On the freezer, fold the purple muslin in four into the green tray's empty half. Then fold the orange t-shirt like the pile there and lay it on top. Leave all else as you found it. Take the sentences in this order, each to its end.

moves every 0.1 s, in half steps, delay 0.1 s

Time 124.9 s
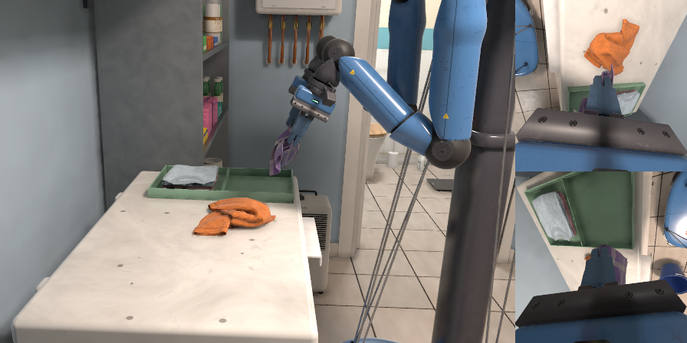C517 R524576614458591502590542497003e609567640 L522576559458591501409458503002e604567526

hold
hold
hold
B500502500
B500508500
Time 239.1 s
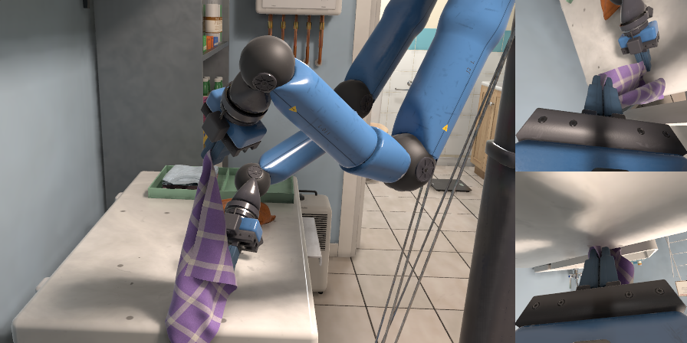C517 R484620466475562426594499467006e555548553 L481560462463573558557567452005e563559461

hold
hold
hold
hold
hold
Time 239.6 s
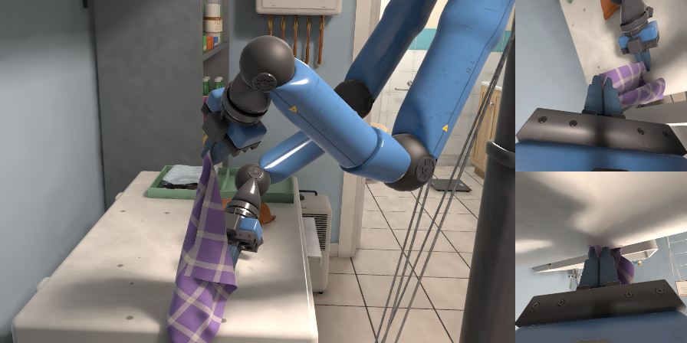C517 R484620466475562426594499467006e555548553 L481560462463573558557567452005e563559461

hold
hold
hold
hold
R495488515506496502500 L498498499503498500500
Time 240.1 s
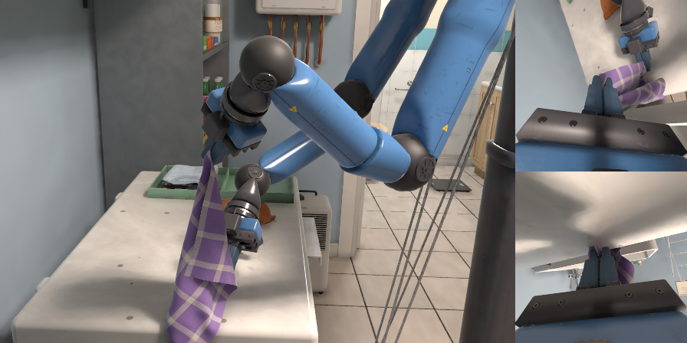C517 R484620466475562426594499467006e555548553 L481560462463573558557567452005e563559461

R489476528512492505500 L496496499507494498500
R487474534515492505500 L493494499507494498500
R487472534515494505500 L493494499505494497500
R487474534515494505500 L494494498507494498500
R487474534515492505500 L494494498507494498500
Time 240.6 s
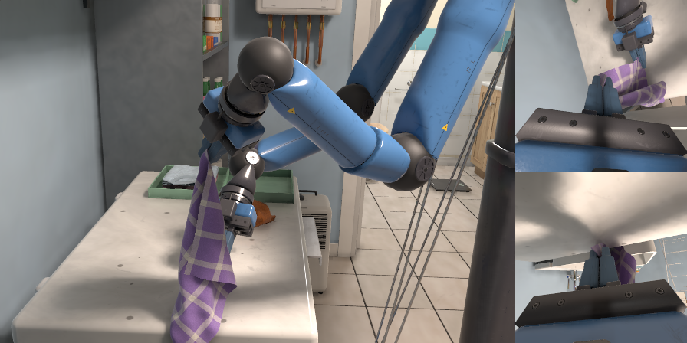C517 R481614473476569431596507473006e558551558 L479559462462570560560568458005e562559460

R488474532515492505500 L494496498507494498500
R488474532515492505500 L496496499507494498500
R487474534515492505500 L496494499507494498500
R487472534515492505500 L493494499505494497500
R487472534513492506500 L493494499505494497500
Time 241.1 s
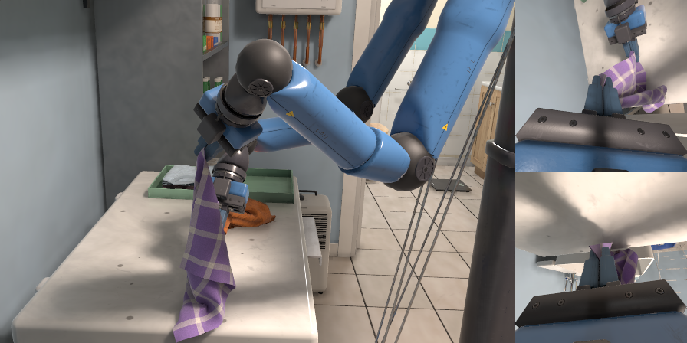C517 R477607483478577440597514482006e557552560 L478558462460567562564569466005e561558459

R487472531513492506500 L493494499507494498500
R484472528516494506500 L490496496510496498500
R478468526519498509500 L488500495511498496500
R478468526521498513500 L487500494511498496500
R479468524521498513500 L484500494513496498500
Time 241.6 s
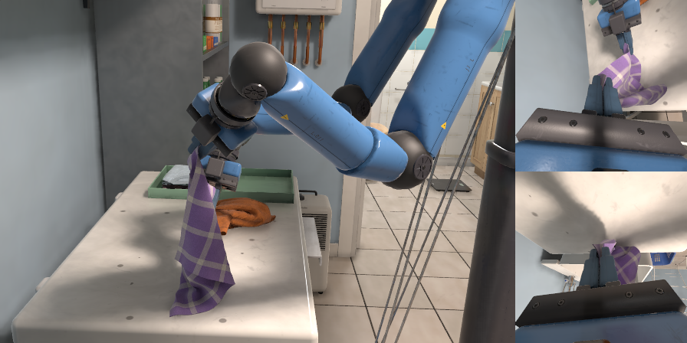C517 R472599491475584451597523490006e556551560 L475557461459563566567570475005e560557458

R479468524519498511500 L485500495511498499500
R479468524519498511500 L485500495510498498500
R479468524519498511500 L485500495511498496500
R479468524521498510500 L485500495511498496500
R479468524522498511500 L485500495513498498500
